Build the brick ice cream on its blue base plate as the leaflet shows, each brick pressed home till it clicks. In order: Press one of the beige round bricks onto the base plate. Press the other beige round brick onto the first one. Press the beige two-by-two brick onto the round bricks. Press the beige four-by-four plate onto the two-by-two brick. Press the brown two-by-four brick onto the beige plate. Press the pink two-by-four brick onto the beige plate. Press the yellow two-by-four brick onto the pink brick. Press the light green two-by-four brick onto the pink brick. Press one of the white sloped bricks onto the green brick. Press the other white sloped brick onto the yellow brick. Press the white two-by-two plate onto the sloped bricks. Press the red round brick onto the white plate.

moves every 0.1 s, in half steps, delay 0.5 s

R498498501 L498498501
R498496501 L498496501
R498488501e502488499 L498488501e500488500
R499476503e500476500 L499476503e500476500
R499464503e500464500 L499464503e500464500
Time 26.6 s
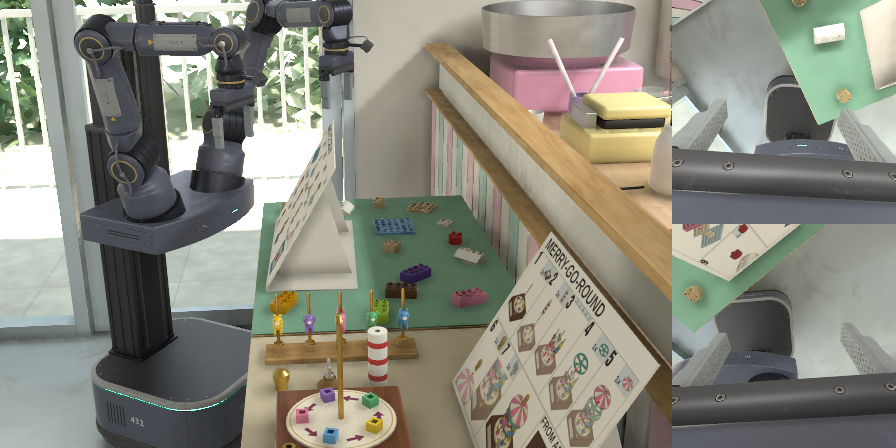C519 R441620741500600500452500412110e364560755 L501614812500600500452500412110e450562872

R498456501e500460500 L498456501e502460499
R498446501e500456500 L498446501e501458497
R498448501e500456500 L498448501e501458497
R499452503e500456500 L498452501e500456500
R498454501e502456499 L498454501e502456499
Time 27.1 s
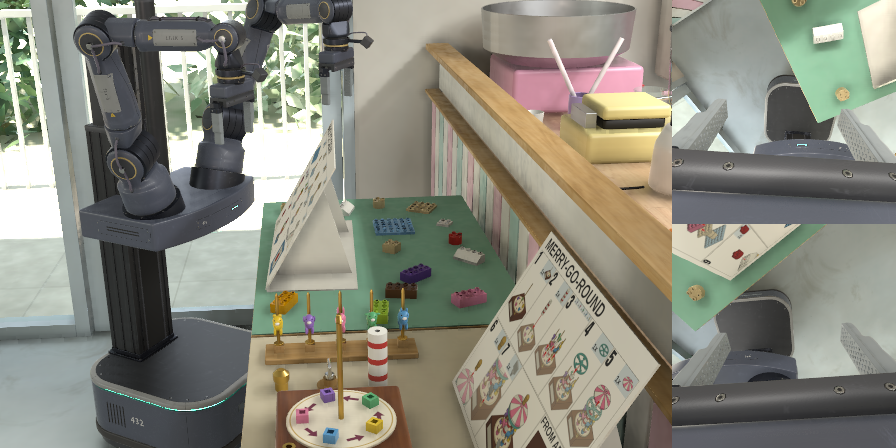C519 R441616741500600500453500412110e364558755 L501610812500600500452500412110e450560872

R498454501e502456499 L499454503e500456500
R498456501e500458500 L498456501e500458500
R498458501e500458500 L498458501e500458500
R498456501e500456500 L498458501e500458500
R498456501e500456500 L498456501e500458500
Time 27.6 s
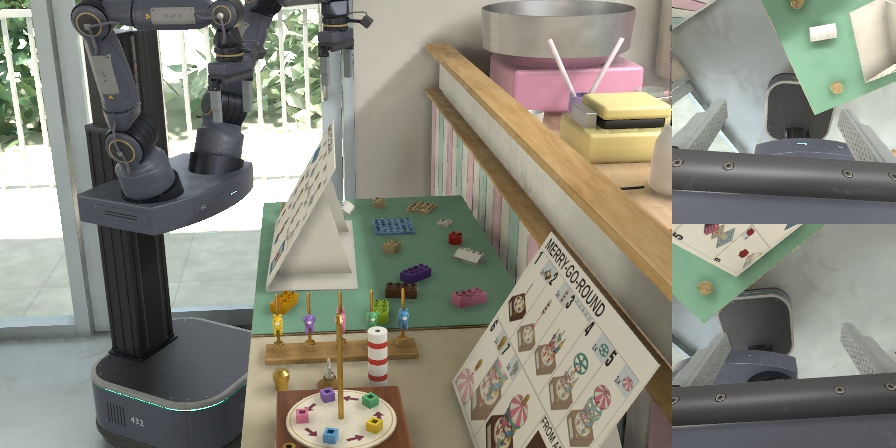C519 R441603741500600500453500412110e364547755 L501597812500600500453500412110e451549871

R499456503e502456499 L496454502e500456500
R499456503e502456499 L497456504e500456500
R498456501e500456500 L499456503e500456500
R498454501e500456500 L498456501e502456499
R498456501e500456500 L498456501e502458499
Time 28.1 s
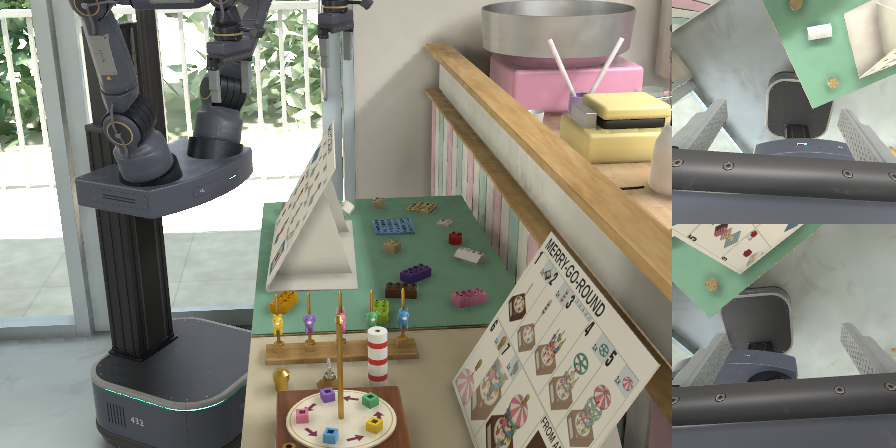C519 R441592741500600500453500412110e364535755 L501586812500600500452500412110e451537871

R498458501e500458500 L498458501e502458499
R496460502e500458500 L498458501e500458500
R499464503e500456500 L498464501e500456500
R499474503e502462499 L498474501e500462500
R498486501 L499486503
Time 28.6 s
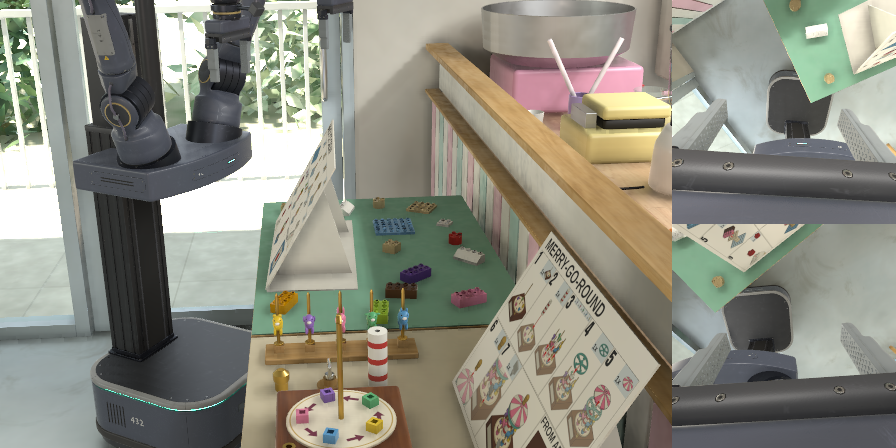C519 R441580741500600500453500412110e364524755 L501574812500600500453500412110e451526872

L499494503
hold
hold
hold
B501497500
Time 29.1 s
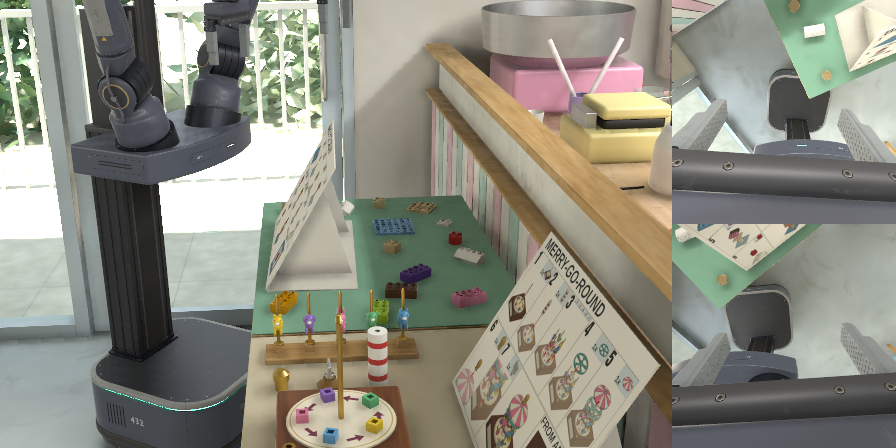C519 R441572741500600500453500412110e364512755 L501566812500600500452500412110e451514872

B502489502
L497498499 B505478504
R495500496 B507468505
B509458506
B511449508
B513443510
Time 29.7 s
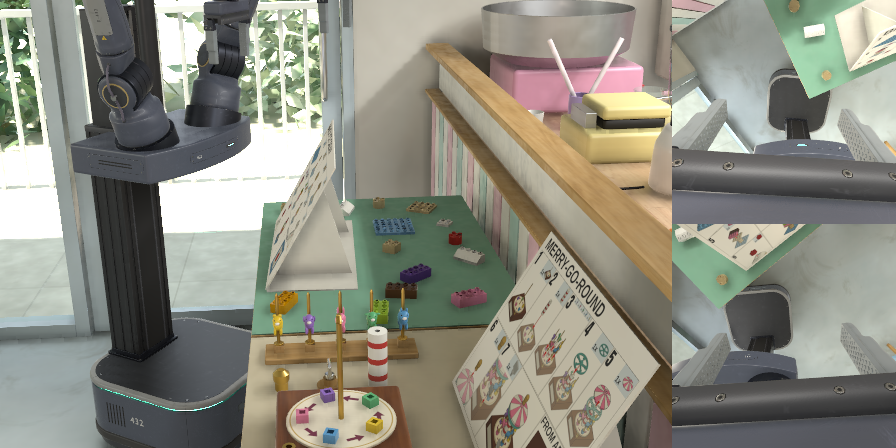C519 R441571741500600500453500412110e364512755 L501565812500600500453500412110e450514871

B514438511
B515433511
B515432511
B515433510
B514435510
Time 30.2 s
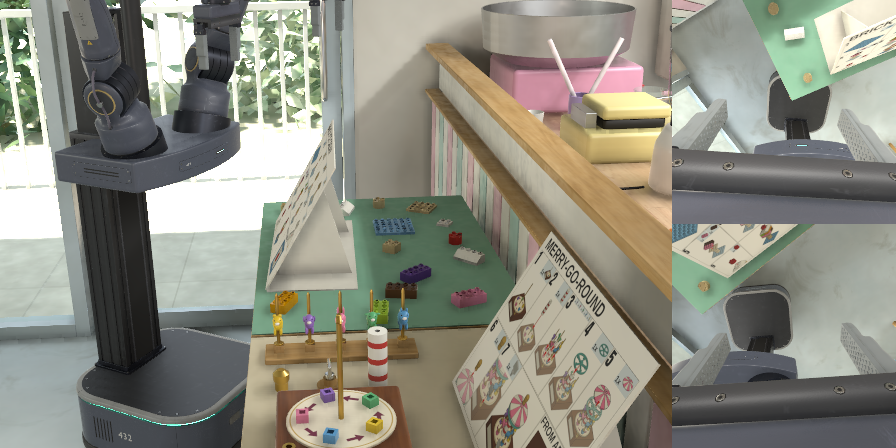C519 R437571722500600500455500411110e360512737 L495565794500600500455500411110e445514855

B513440510
B512446509
B511453508
B508462506
B506473505
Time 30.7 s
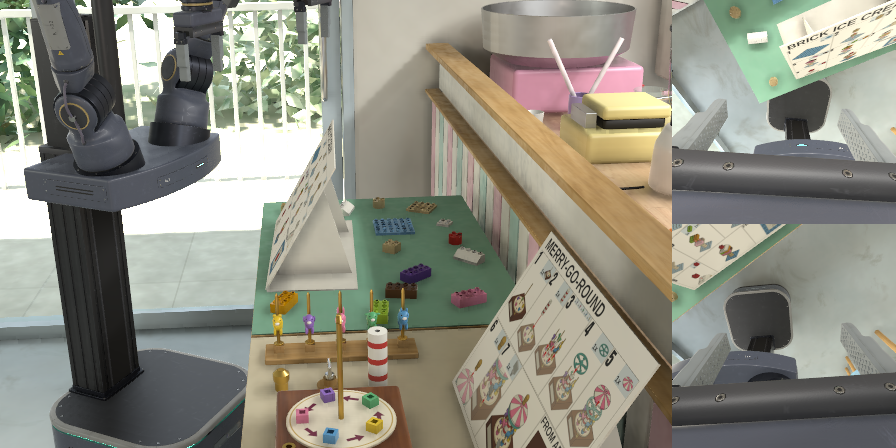C519 R432571689500600500458500409110e355512702 L488565764500600500458500409110e435514823

B503484503
B502493501
B505494501
B513489502
B521481504
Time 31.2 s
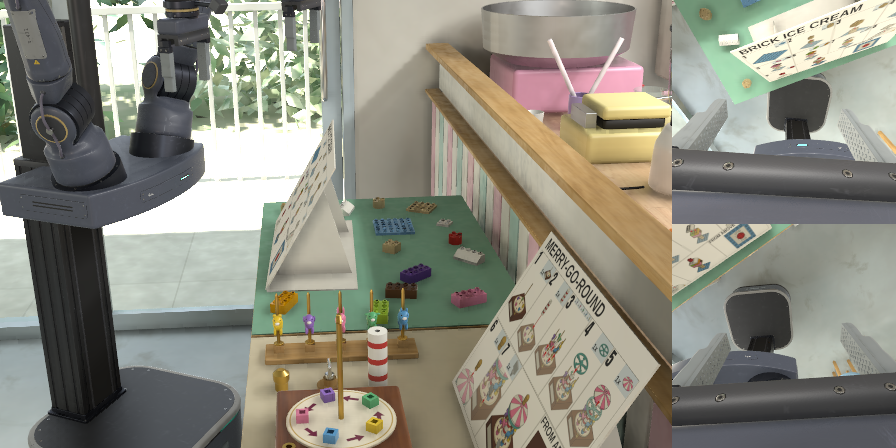C519 R430572666500600500461500408110e352512675 L483565742500600500461500408110e427514799

B529474505
B535468507
B540464508
B545460509
B549456509
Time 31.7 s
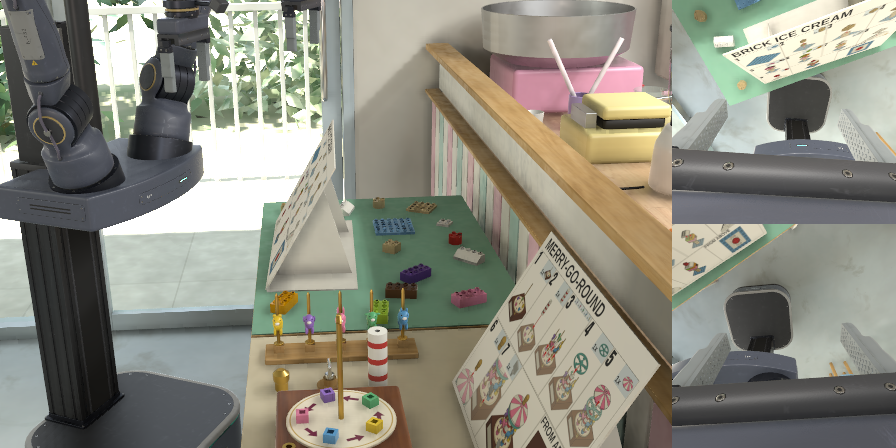C519 R431571661500600500462500408110e353512668 L484565738500600500462500408110e428514792

B551454510
B552453510
B551454510
B550455509
B547458509
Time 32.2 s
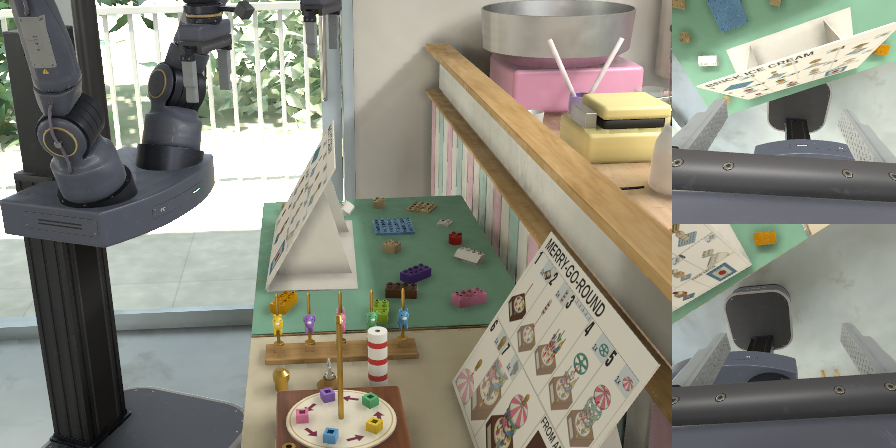C519 R446571638500600500464500407110e366512645 L496565715500600500464500407110e438514771

B541463508
B537467507
B529474505
B523479505
B515486503
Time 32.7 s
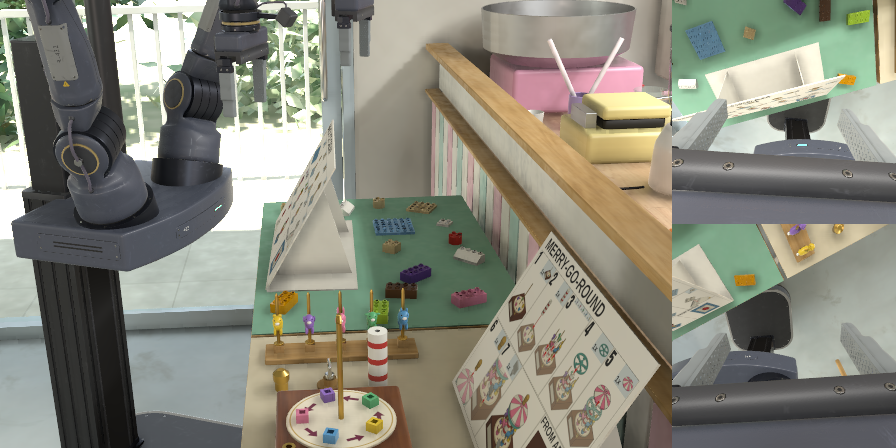C519 R466572608500600500467500405110e385512612 L513565687500600500467500405110e452514741

hold
hold
hold
hold
hold
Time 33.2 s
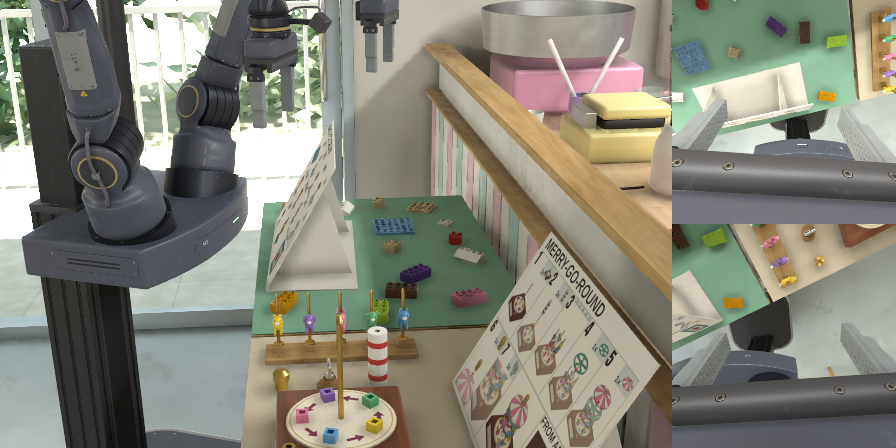C519 R478572590500600500470500405110e398512591 L524565671500600500470500405110e463514722

hold
hold
hold
R496508499 L491488511500498500460
R492524494 L484482522500496500460
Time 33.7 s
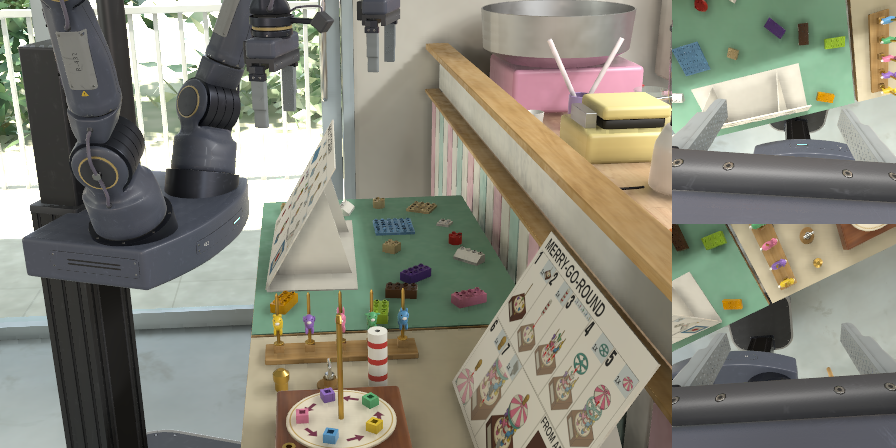C519 R478571590500600500470500405110e400512590 L524565671500600500469500405110e464514720

R481556485 L465496549499492498460
R471584475 L448522575499490498500
R466600473 L438550592500486500460
R466606471 L437572595501486502500
R465612469 L436584597501486502500
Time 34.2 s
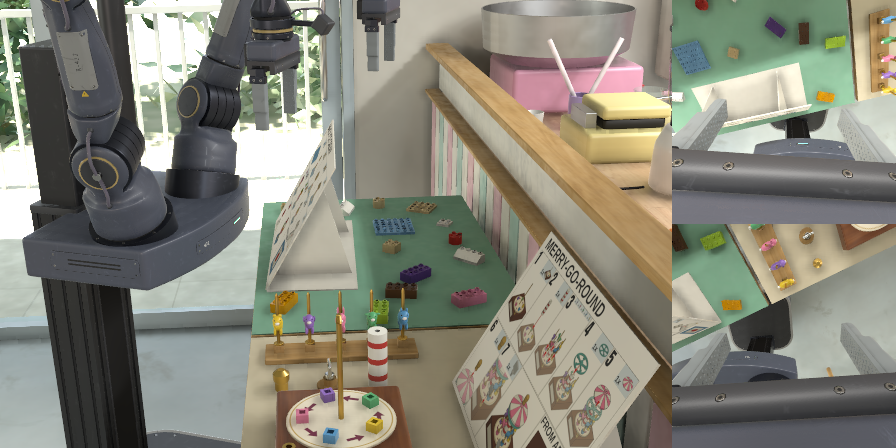C519 R478573589500600500470500405110e400512590 L523564672500600500470500404110e463514720

R467608468 L437584595500486500500
R468604470 L438586597500484500500
R469594474 L438586598500484500500
R475568480 L439588602500484500500
R486538490 L441588602500486500500
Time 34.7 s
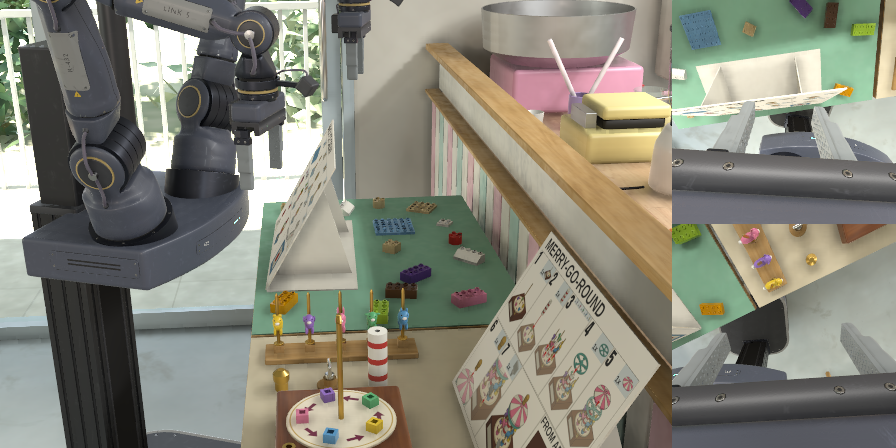C519 R471597583500600500470500405110e397512589 L510575692500600500481500402056e448512736

R494514495 L445586601502486499500
R498504499 L446586602502486501500
L448584602501484502500
L450586603500484500500
L453586605502486499500
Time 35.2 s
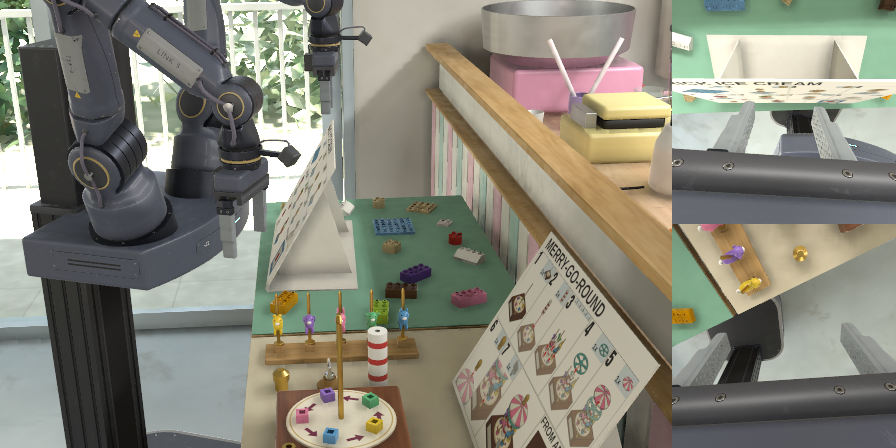C519 R464620576500600500469500405110e403513587 L494599718501600499495499400056e428514747

L456584603502486499500
L462576593500486500500
L465568584500488500500
L469564583502490499500
L473560582504490501500
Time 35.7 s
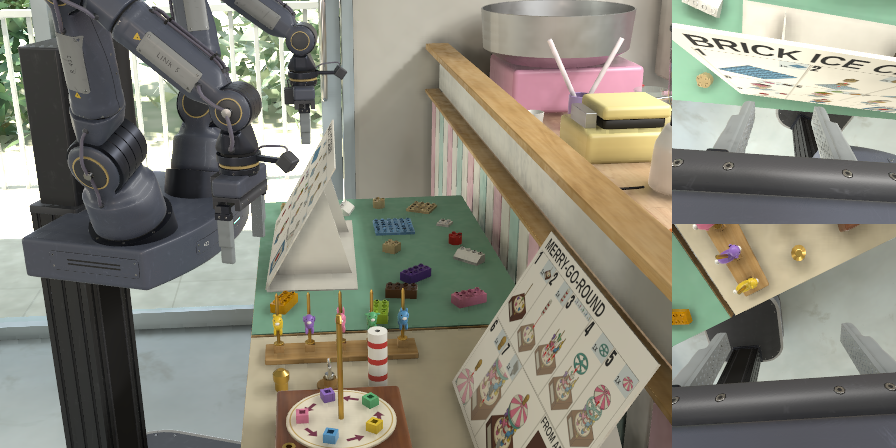C519 R464621576500600500469500405110e404513586 L481622745500600499508499400056e419515746

L472558580504490501500
L474562573502492499500
L473572569502492499500
L475580556500492500500e553568578
L485580532e535566573
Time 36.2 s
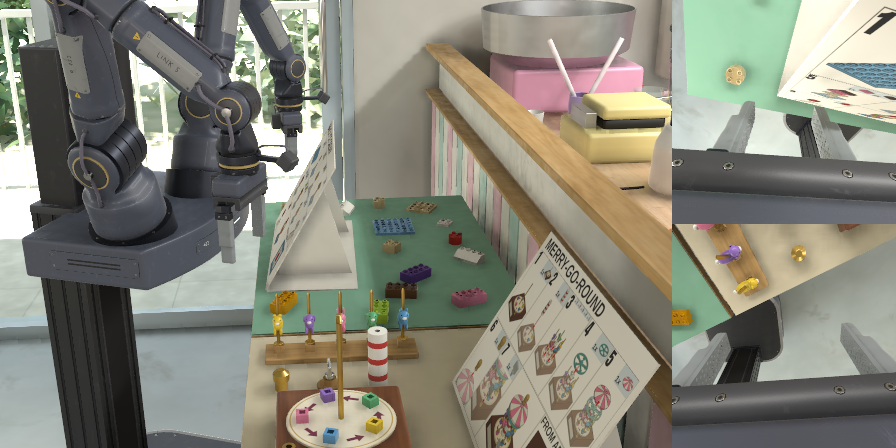C519 R464621576500600500470500405110e404513586 L471641767500600499520499402056e443512741

L493568511e518554559
L496546501e508536539
L498524501e503520522
L500508500e499506509
Le499502502
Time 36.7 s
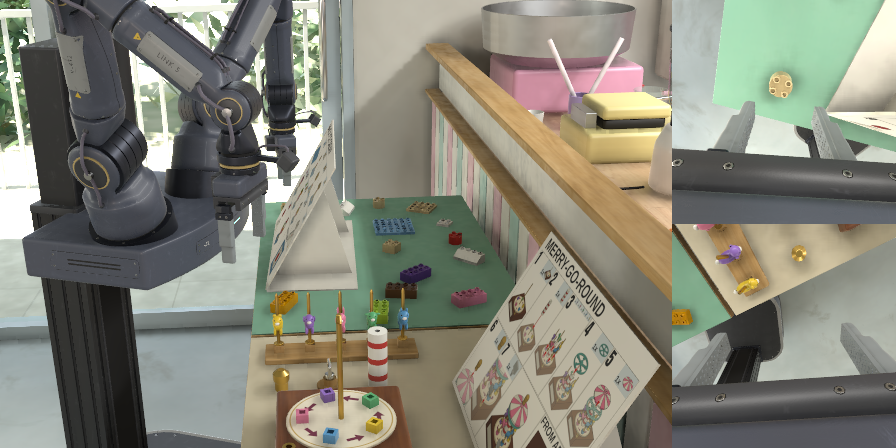C519 R464621576500600500470500405110e404513586 L465660785499600500527500404056e467527754

hold
hold
hold
hold
R496498499 L498498499
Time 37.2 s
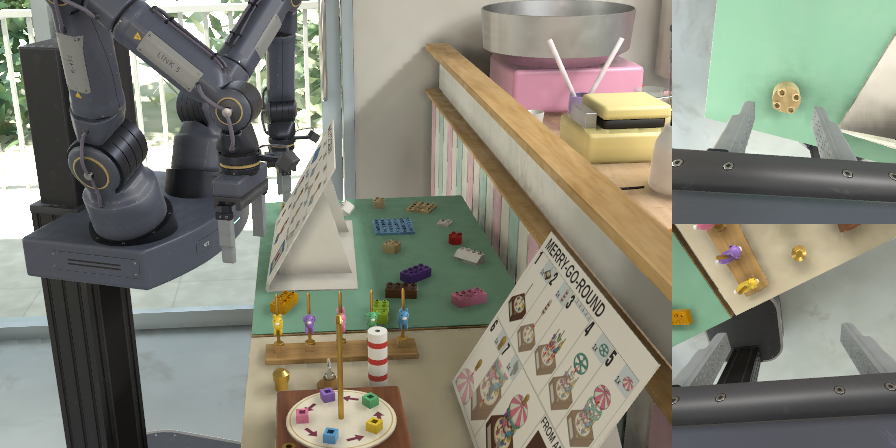C519 R464621576500600500470500405110e404513586 L465669785500600500527500404056e470535764

hold
hold
R498500499
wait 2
L500506500
L504516499499498498500
L504528499
L502536499502500499460
L500530500502500499460
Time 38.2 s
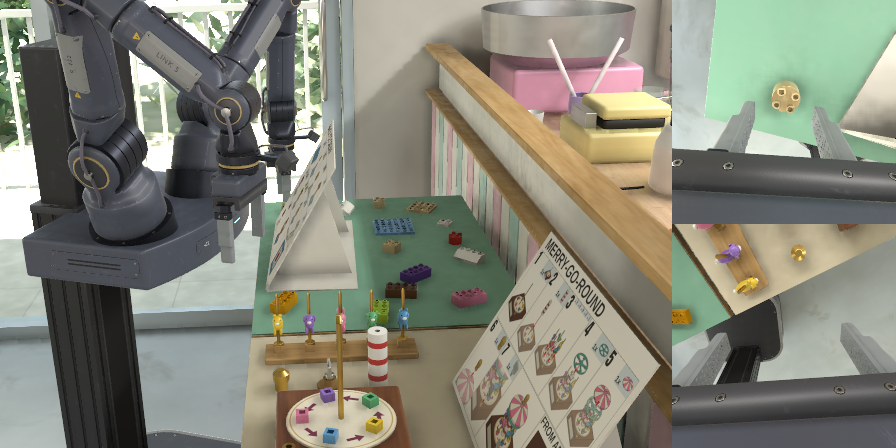C519 R464621576500600500469500405110e404513586 L465669785500600500527500404056e469535764

L500520500500500500460
hold
L498502499500500500460
L498500499500500500490
L498500501500500500490
